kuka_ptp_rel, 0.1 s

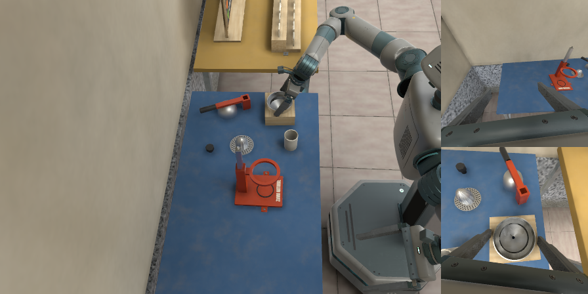R joints 65 62 -68 132 -122 92 77, 542 -331 86, 39 -8 -92, -20 -98 0, 128. L joints 113 115 -55 142 -76 83 33, 333 494 409, 81 -3 -59, 1 -100 6, 128. Torso joints 610. Base. Camera 579 901 1581, 12 -55 -83, -99 -6 -10

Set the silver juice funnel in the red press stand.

R: PTP_REL {A1 0.02, A2 -0.02, A3 0.00, A4 -0.04, A5 0.07, A6 0.05, A7 -0.02}
R: GRIP(108.0)
